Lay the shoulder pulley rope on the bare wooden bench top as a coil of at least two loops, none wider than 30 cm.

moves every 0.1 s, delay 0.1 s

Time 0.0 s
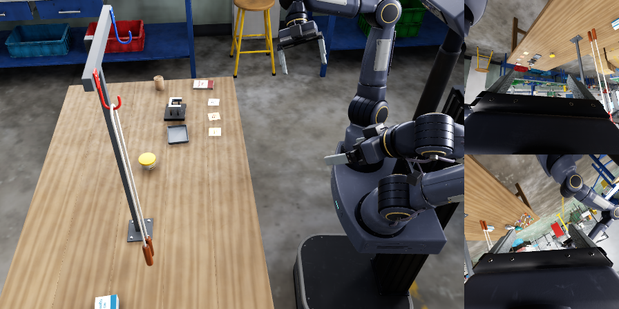C544 R552671521514562423591462486110e620651574 L565672430448568552424490436110e664666413

hold
B503504502
B509515508
B517529515
R498500495 L498501495 B524540521
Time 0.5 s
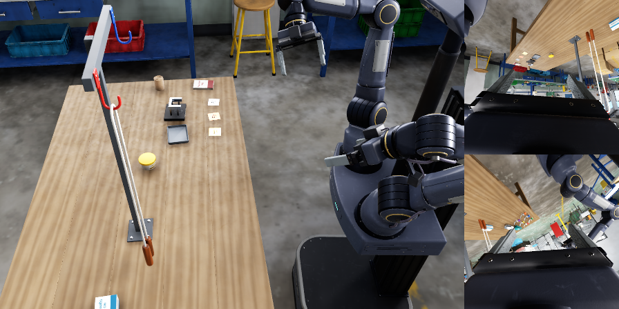C544 R550671517515562423592462487110e618651572 L564671427447568551425489435110e663666411

B527546523
B528548524
B524541521
B519531517
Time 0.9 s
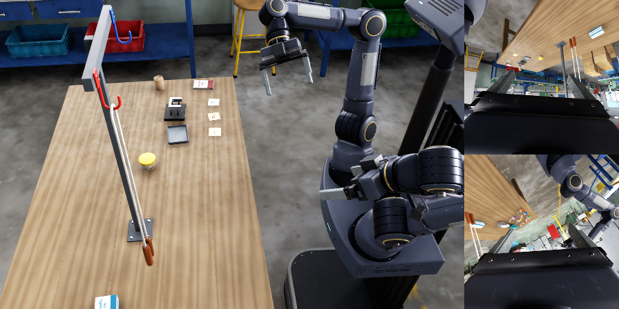C544 R537671491520562425592461493110e603651553 L557672402444568548429490430110e658666396

B510517509
hold
hold
hold
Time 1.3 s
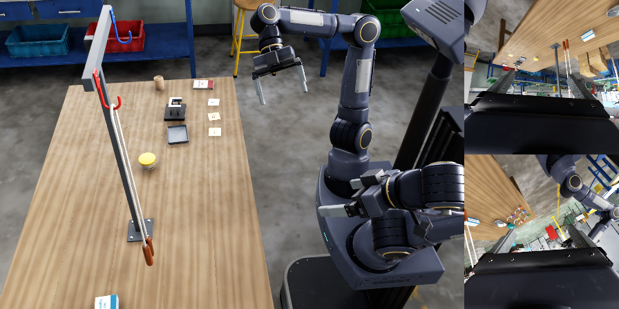C544 R534671484522562425592462495110e596651544 L555671395443568546430490429110e656667388

hold
hold
hold
hold
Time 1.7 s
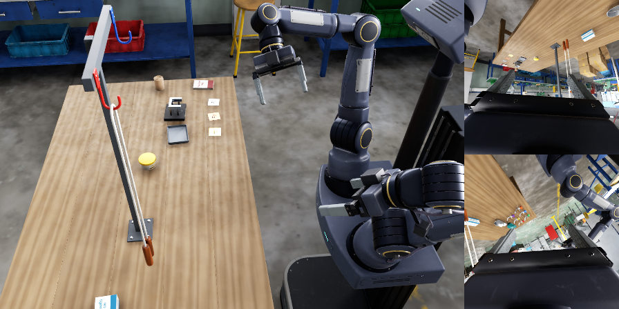C544 R534671484522562425592462495110e596651544 L555671395443568546430490429110e656666388

R501499501
R500494500e500494500 L500494500e500494500
R500486500e500486500 L500486500e500486500
R500479500e500479500 L501478500e500479500
R501473500e500477500 L501473501e499476500
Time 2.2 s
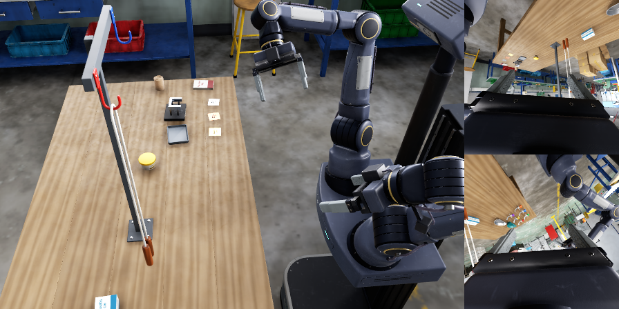C544 R534667484522562425592462495110e596648544 L555668395443568546430490429110e656664388

R501472500e499477499 L501472501e498476500
R500474501e499478499 L500474500e498477500
R500478501e500479500 L500478500e500478500
R500478500e500478500 L500478500e500478500
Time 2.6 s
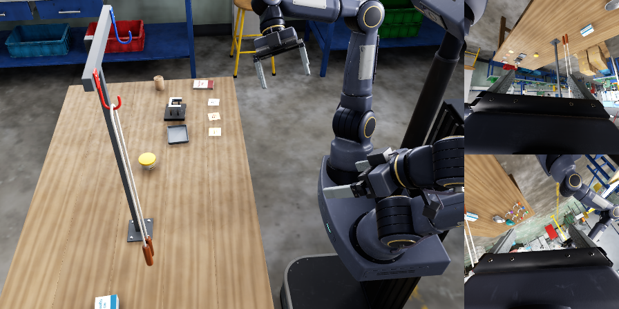C544 R534656484522562425592462495110e595639544 L555657395443568546430490429110e655654388

R501479500e500478500 L501479500e501479500
R501479500e501478500 L500480500e501478500
R501485500e502479501 L500486500e503480500
L501492500
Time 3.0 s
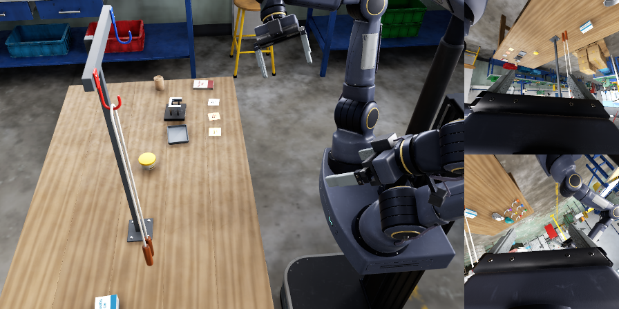C544 R534648484522562425592462495110e596630544 L555649395443568546430490429110e655645388

L501497501
hold
hold
hold
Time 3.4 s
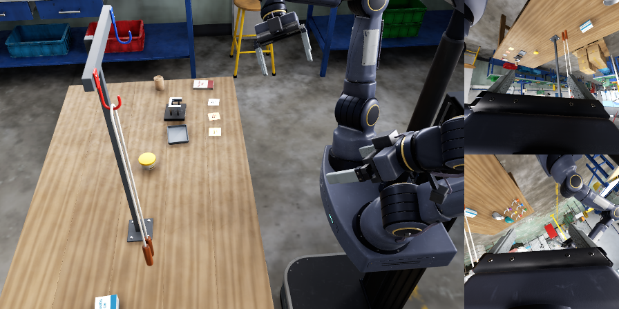C544 R534647484522562425592462495110e596627544 L555647395443568546430490429110e656643388

R498502499500499502500 L498499500499501501500
R494506497499498504495 L494499501497503503496
R489512494498497508500 L488498502495507506500
R484517491498495512492 L483497502493510509493
R480521489498494515500 L479497502491511510500
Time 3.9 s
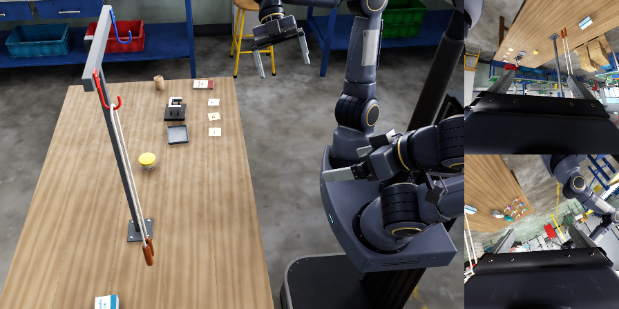C544 R532650482520562425594467498110e595627543 L553647395442567547428484433110e654642387

R478524488498493517494 L476497503490512511497
R477524489498493517500 L475497504490513512500
R478525489498493517496 L476497504491513512496
R479524489498493517500 L477497503491512512500
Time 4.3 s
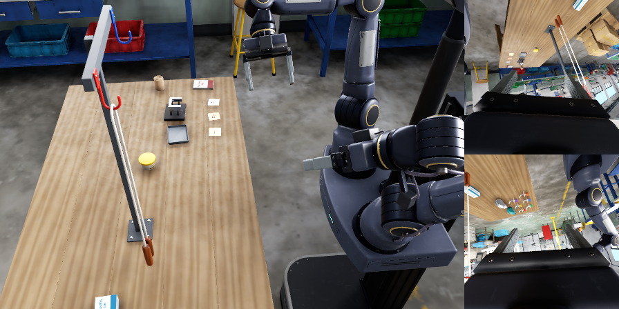C544 R523659477513564424599489508097e591626540 L543646397440564548421465450100e648640382

R479525488499493518496 L477497504490512512497
R478524489499493517500 L477497504490512512500
R479525489500493517496 L477497504490512512497
R479525490500493517500 L476498503490512513500
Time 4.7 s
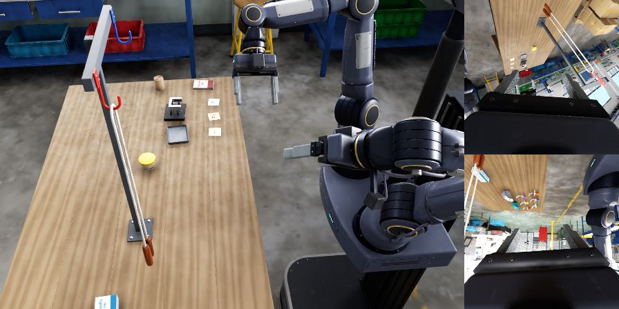C544 R514670472506565424597514519089e586626537 L533645398439561550422446470093e641638379

R479525490500492518496 L476498503490512513496
R479526490500492518500 L477498504491512513500
R479526490501492518496 L477498504491512513497
R479526490502492518500 L477498504490511513500
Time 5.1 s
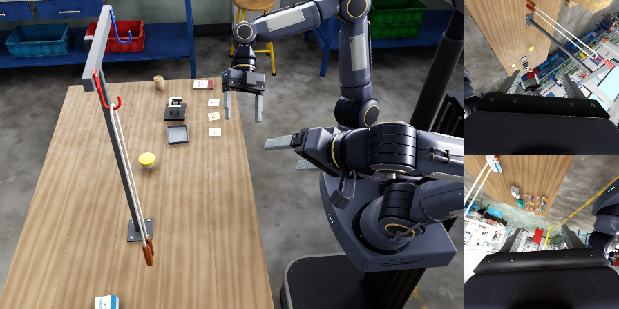C544 R505680468498565424588537529081e580626533 L523645399437557553429430492086e634635378

R479525490502492518496e483502487 L477498504490511513497
R480527490502492518500e482503486 L476498504490511514500
R480526490502492518496 L476498503490511514496
R480526490503492518500 L477498503490511514500
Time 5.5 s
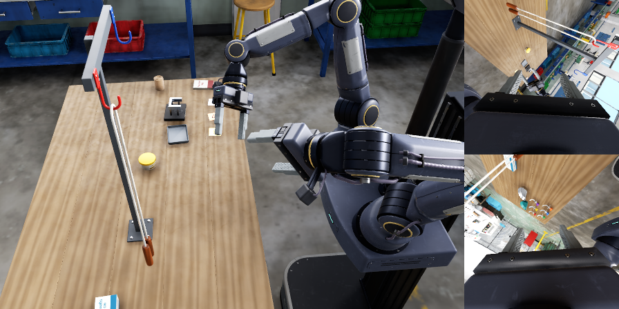C544 R496691463490566425572556540073e572627528 L513644400436553556444418513080e626632378

R480526491503492518496 L477498504490511514497
R481526491504492518500 L477498504490510514500
R481526491504492517496 L477498503491510514497
R481526490504492517500 L477498503491510515500
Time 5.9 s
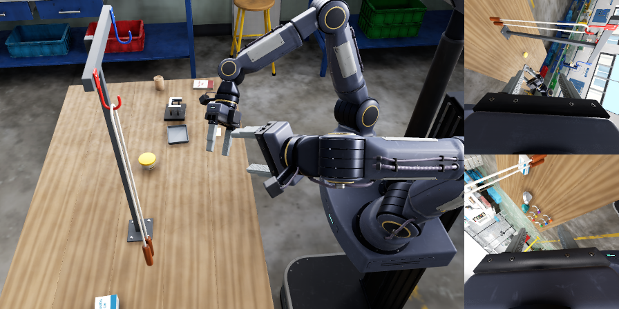C544 R487703459483565426551570550065e564629524 L502644401435548558464412532073e617629382

R480526491504492517495 L477498503491509515496
R481526491505491518500 L477499503490509515500
R481526491505491518500 L477498502490509515500
R481527490506492518500 L477498503490509515500
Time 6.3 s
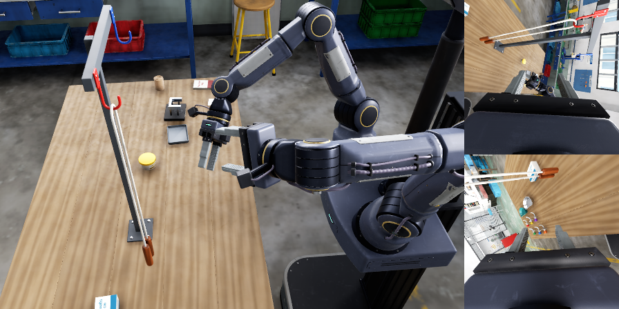C544 R478714455476565428526576560056e555634521 L492643402433543561488413547066e607626387

R482526491506492517500 L478498502491508515500
R483526491506492517500 L478498502491508516500
R482526491507492517500 L477498502491508516500e472500511
R482526491507492517500 L477498502491507516500e472502510
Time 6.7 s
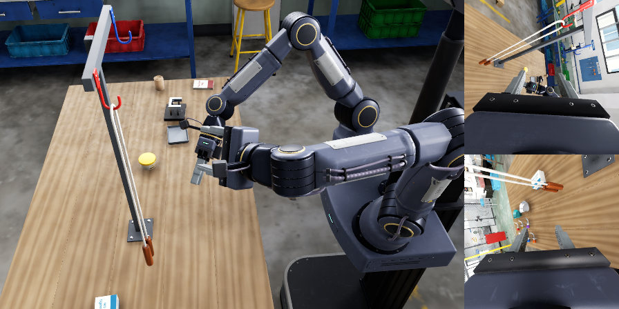C544 R470725451469564430500574568056e545641520 L483643403433537564513420559066e596626391

R482526491507492517500 L478498501491507516500
R483526492507492516500 L479498500491506516500
R483525491508492517500 L478498501491506517500
R483524491509492517500 L478498501491505516500
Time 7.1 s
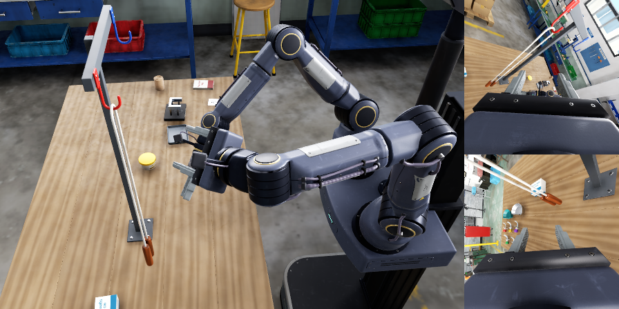C544 R463736447462563432475564573056e535650521 L473642403432530567536434566066e585627394

R484524491509492516500 L479498501491505516500
R485522491509492516500 L480498501491504517500
R486521491509492516500 L481498502491504517500
R487518491509493516500 L483498503491504516500
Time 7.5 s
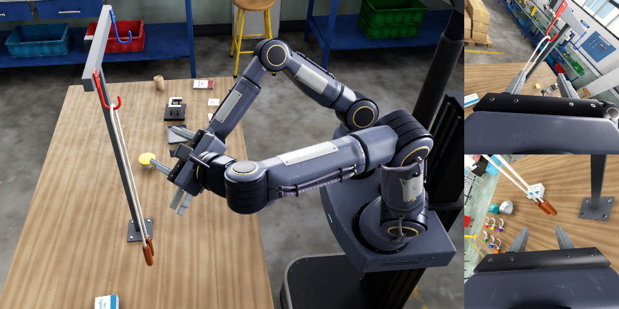C544 R455747443455562435453545576056e527661522 L463642403431523569554454570066e576630394

R488517492510493515500 L484498504491504516500
R489515492510493515500 L485499505491503517500
R490513491510493515500 L486500505491502517500
R492512493509494514500 L488499505492502515500
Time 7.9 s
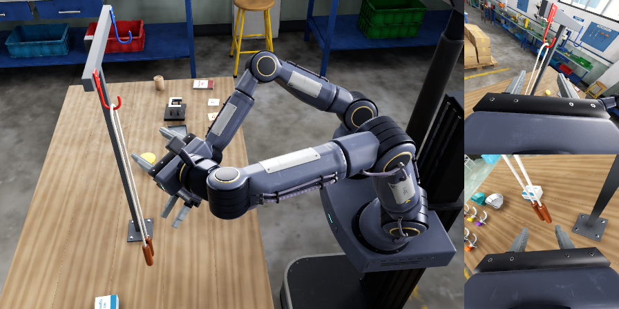C544 R450754439449560439437523575056e521672523 L456642404430516570566477571066e570633393

R494509494508494512500 L490499504493501513500
R495507496506496509500 L494499503495501510500
R497503497504498506500 L497499502497500506500
R500501499 L499499501499500503500
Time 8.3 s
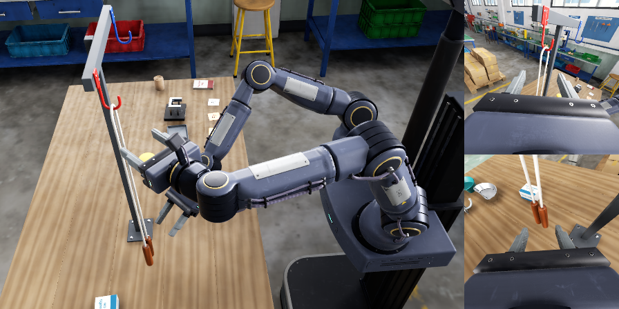C544 R446759436443558441429503571056e518679522 L451642406429510570570498571066e566635393

hold
R501500501
hold
L502499501
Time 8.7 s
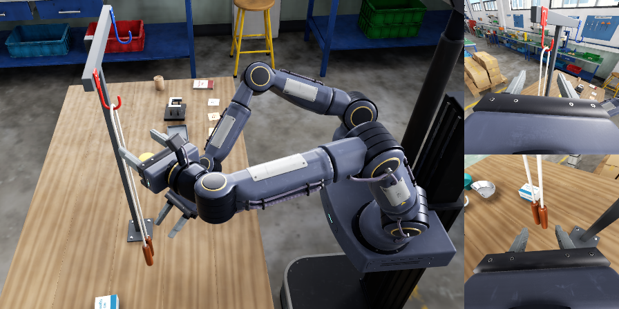C544 R446759435442557442429500570056e518680522 L450642406429508570570500571066e566636393

hold
R502498501
hold
hold
hold
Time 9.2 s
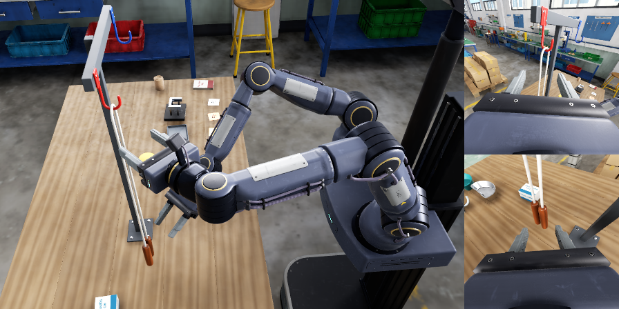C544 R446759436442557442429500570056e518680522 L450642406429509570570500571066e566636393

R500501499500500500497 L499499503500500500497
R498503498500500500496 L496500506500500500491
R494506495 L491501511
R490508493 L487502515500500500484e485506509
R489511491500500500497 L484503518
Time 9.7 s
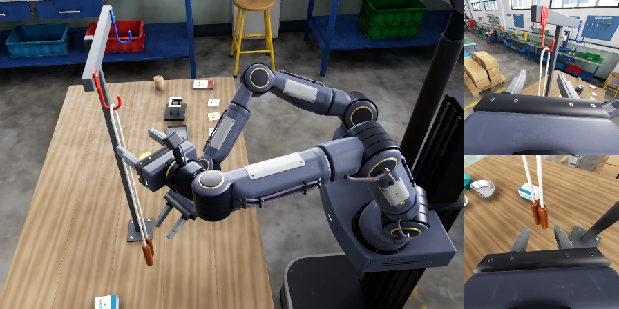C544 R445761435442557442429500570052e517681520 L448642408429509570570500571065e564636393

R488512490500500500494 L483503519500500500492
R487513490 L482503520
R488511490 L482502520500500500495
R489511492 L484502518
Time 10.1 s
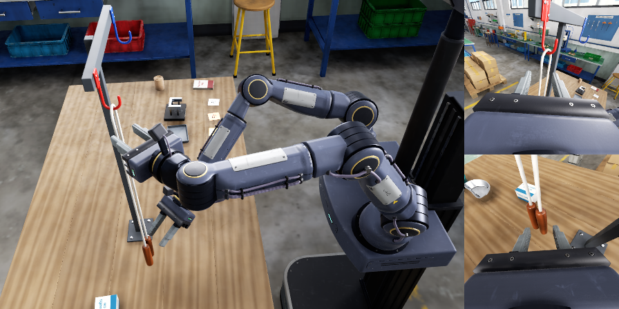C544 R439766430443558442429500570046e516686513 L441644415429509570570500571043e558639397

R491509493500500500497 L487502515
R493506495 L491501511
R496503497 L495500507
L499500503
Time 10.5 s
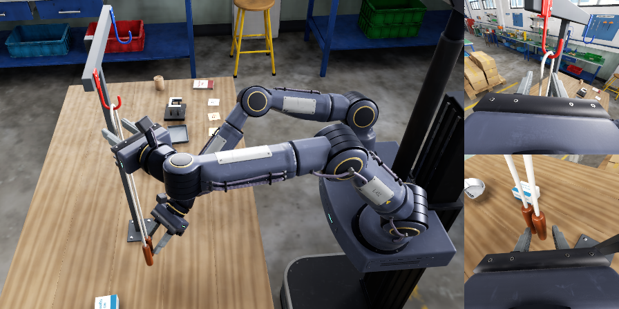C544 R435770427443558442429500570043e515691506 L434645421429509570571500571038e552643400

R501500500 L501499502
hold
R501499500500500501460 L501499501500500500462
R501499501500500501460
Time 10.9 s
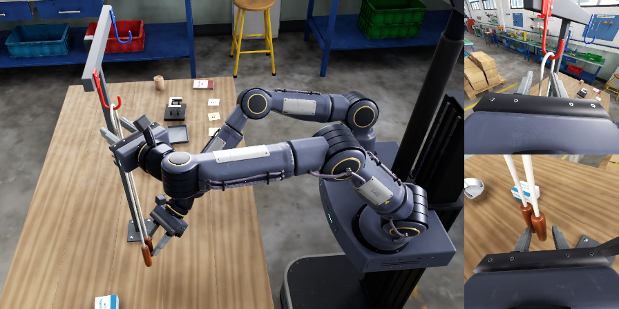C544 R435771427443558442429500570043e515692505 L434645422429509570570500571038e552644400

R501499501500500500460
R501499501500500500462
hold
hold
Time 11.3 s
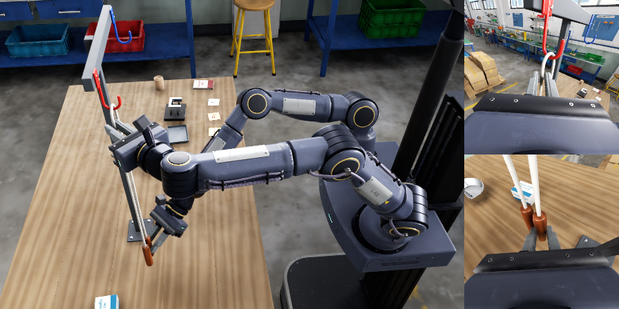C544 R435770426442557442429500570021e515692505 L433645422429509570570499571006e551644400

L502499501
hold
hold
hold
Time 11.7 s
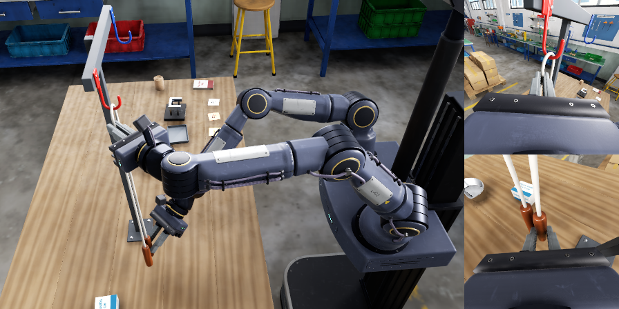C544 R435771427442557442429500570020e515692506 L434645422429509570570499571005e552644400

hold
hold
hold
L503498501
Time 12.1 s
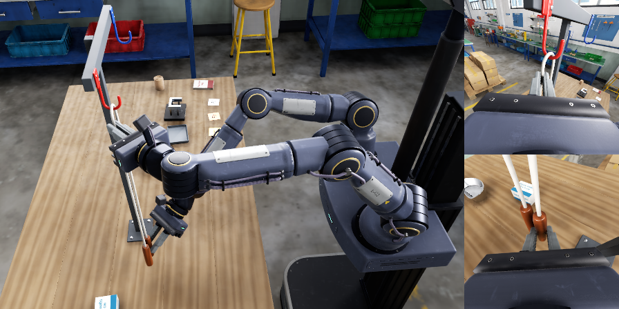C544 R435771427442557442429500570020e515692506 L434645422429509570570499571005e552644400

hold
hold
hold
hold
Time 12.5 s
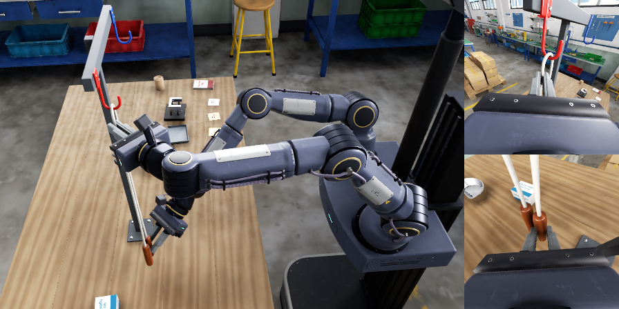C544 R435771427442557442429500570020e515692506 L434645422429509570570500571005e552643400

R506492501 L502491496
R511485502 L503483490
R515480506501500499500 L504475489
R517480511 L503473492500500501500
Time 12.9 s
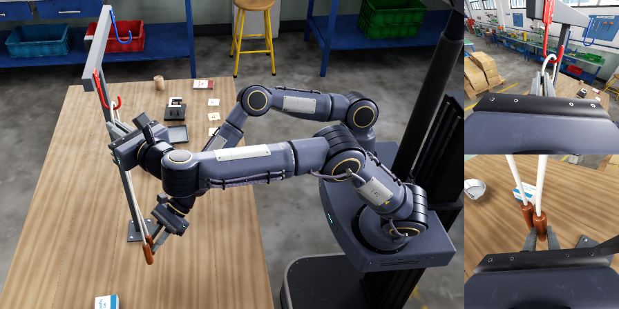C544 R436768427442557442429500570020e515689507 L434642420429509570570499571005e552644399

R516478524502500498500 L503473496
R515477537502500498500 L504475499
R513478547502500498500 L507482502
R513479552501500498500 L509489502
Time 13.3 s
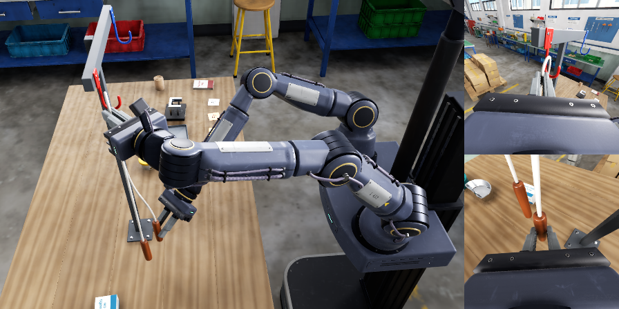C544 R442759436443560443429500570020e519677515 L435631417429509570571500571005e550646398

R512479553501499498500 L511495502
R512479553502499498500 L512497502
R512478555502500498500e523472528 L512499502500499500500
R513479553502500498500e524473524 L511499503499498499500
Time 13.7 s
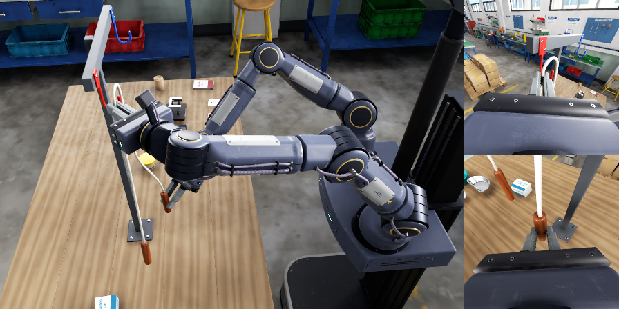C544 R447751457445563444429500570020e526665531 L438629418429508570570500571005e553642399

R512479554502500498500e525475522 L510501509498495498500e517485512
R512479553e525477520 L510502518498492498500e522481517
R511479553501500498500e526479517 L509507532498491498500e526480521
R510479553502500498500 L508512542498490497500
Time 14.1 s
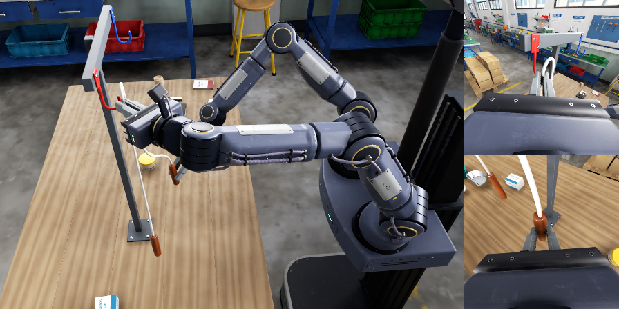C544 R452742479447565446429500570020e536655541 L442629422425511565566500575005e561636403

R506478554502500498500 L507517550497490497500
R502479554502500498500 L505519556497491496500
R498479553 L505518553498490496500
R497478552502500498500 L506517552498489497500
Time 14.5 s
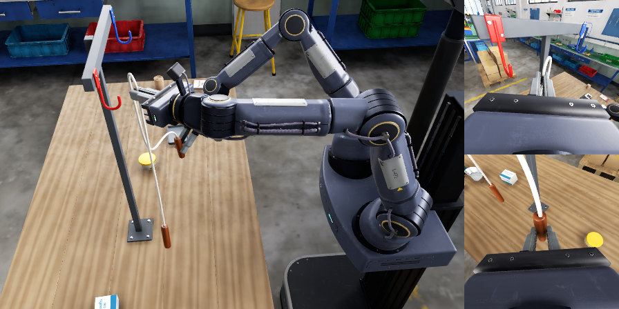C544 R454734501449568448429500570020e546647547 L444635441417516554555500584004e572629412

R497478551 L504518551498490497500e508500543
R497478551502500498500 L502518550498490497500
R497479553502500498500 L499519551498490496500
R497478553502500499500 L497518552499489496500
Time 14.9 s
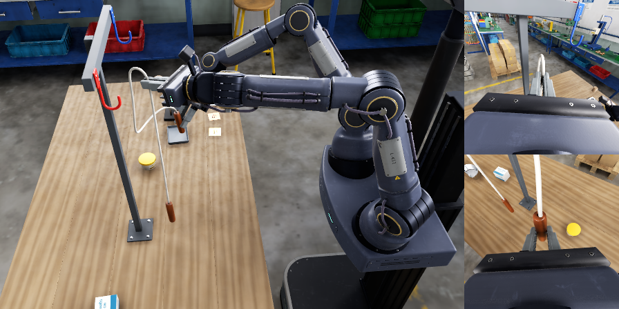C544 R453725522450570449429500570020e551646550 L445643462411522541542500591005e575629428

R497478552502500499500 L496517551499489497500
R497477552502500499500 L497517551499489497500
R497478550502500498500 L497516547499490497500
R497480547 L498516542500490497500
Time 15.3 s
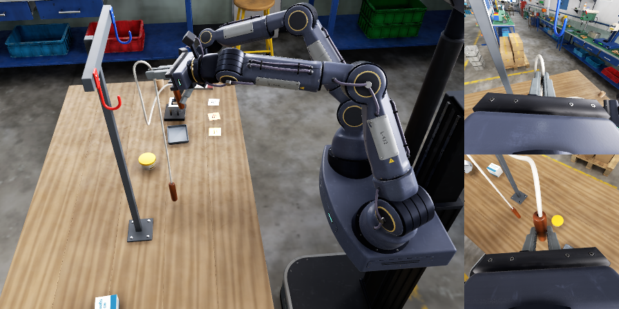C544 R451716544452573451429500570020e551648554 L443651484408527526528500596005e576640457

R498485534501500499500 L499512527500493498500
R500490520 L500508513500495499500
R501494507 L501503502
hold
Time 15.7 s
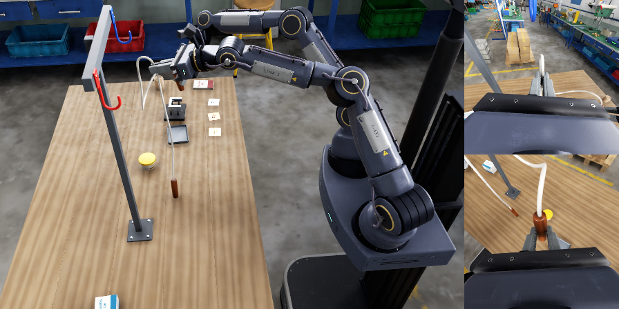C544 R450710560453574452429500570020e549652557 L442656497406531516517501599005e573655472

hold
hold
hold
L501499498
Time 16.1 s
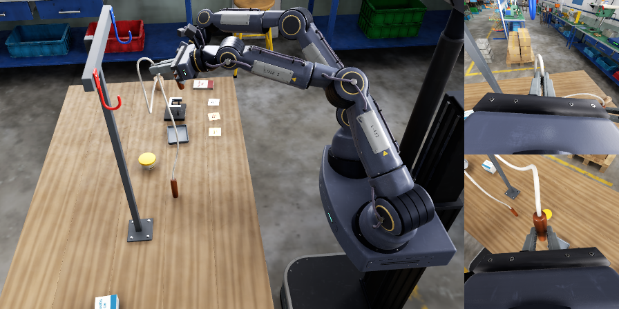C544 R450710561453574452429500570020e549653558 L442657497406531516516501599005e573655473

R501499498 L501498496
R501499497 L501498496e497502500
Le497503501
hold
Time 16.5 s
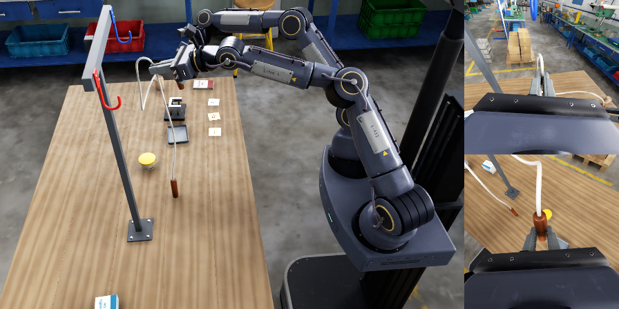C544 R450710560453574452429500570020e549653558 L442656496406531516517500599005e573655473

hold
hold
hold
hold
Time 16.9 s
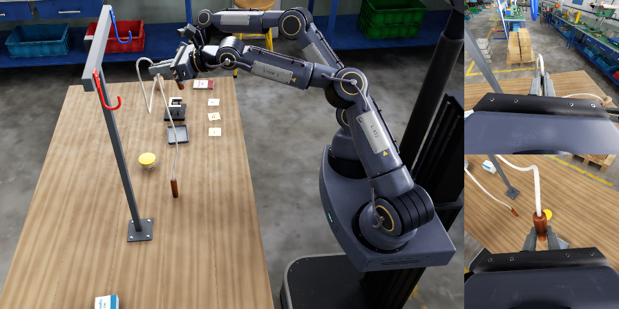C544 R450710560453574452429500570020e549653558 L442657496406531516517501599005e573656473

hold
hold
hold
L501499498e498494494
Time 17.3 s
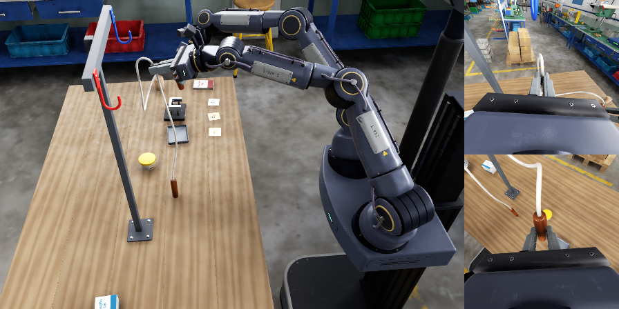C544 R450710560453574452429500570020e549653558 L442657496406531516517501599005e573656473

Le498489489
Le498487486
Le497488486
Le497489487
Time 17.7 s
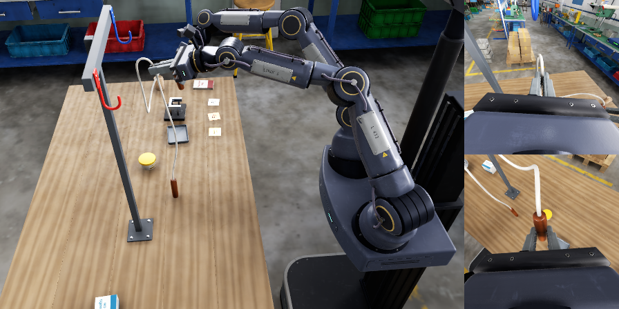C544 R450710560453574452429500570020e549653558 L442657496406531515516501599004e573652469

Le496490487
Le496491487
Le495492487
Le495493487
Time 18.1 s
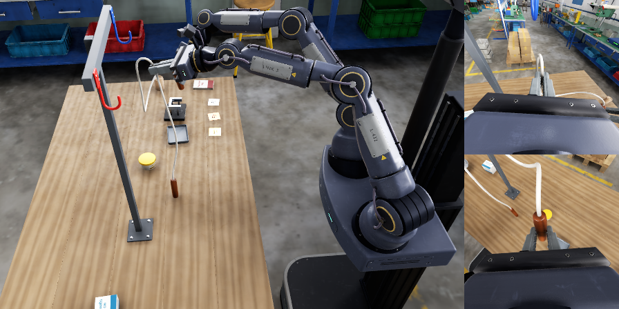C544 R450710560453574452429500570020e549652558 L442657496406530515516501599004e572647464

R502498497 L506499497
R504497495 L510500494501500499500
R507495490499500500500 L520501490
R509494485499499499500 L530503484500500499500
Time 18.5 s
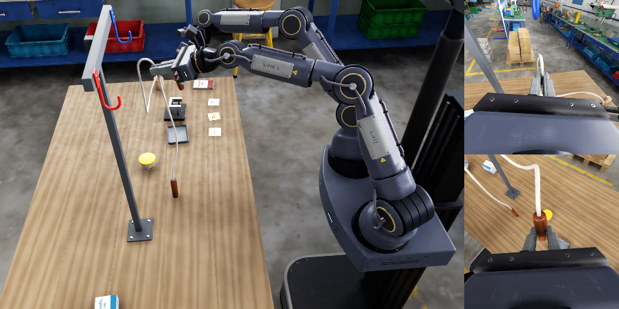C544 R450710559453574452429500570020e549652557 L443657495406531516517500599004e573643460

R511494480499499499500 L538503480499500498500
R512493478499499499500 L541502477
R512493478498499498500 L543503477500500498500
R512493478 L543503477500500498500
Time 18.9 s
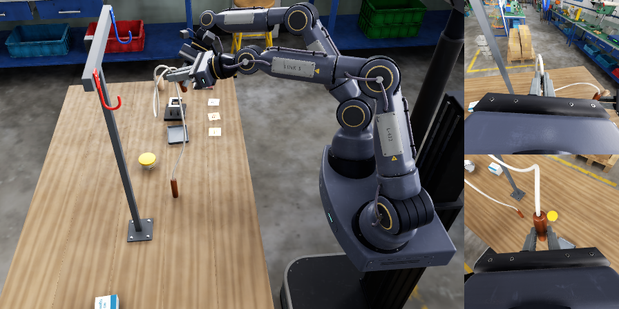C544 R454708552455574451428502569020e553647555 L457658488407533516517500599004e587635456

R512493478499499499500 L542502477
R512493478498499499500 L542502476499499498500
R512492478498499498500 L543503476
R512493478498499498500 L543503477499499498500
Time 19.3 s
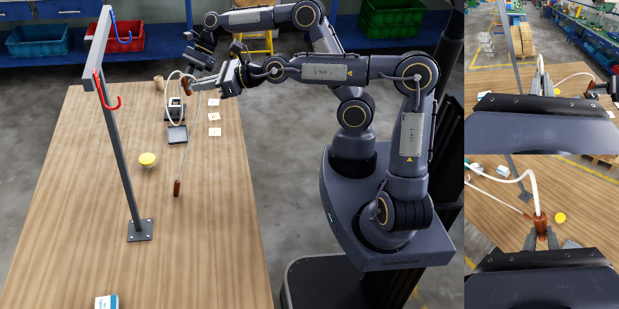C544 R458705544457574448427505568020e557643553 L474660479408535516517500599004e604629449

R513492478 L538511479500500498500
R514493476498499499500e510490491 L533521482500500498500
R513491476 L524532485
R512492478499499498500 L516538489500499498500
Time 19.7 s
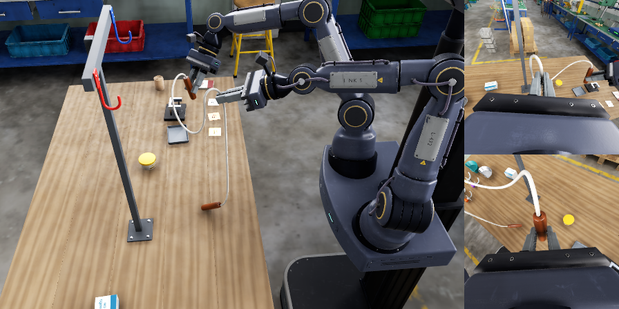C544 R463702535459574446427509567020e561639550 L490665471409537516517500599004e618627442

R512491480499499498500 L507536486
R513490480498498498500 L500532479501499498500
R512488481 L493524471502499498500
R512488483499499498500 L488517467503499497500
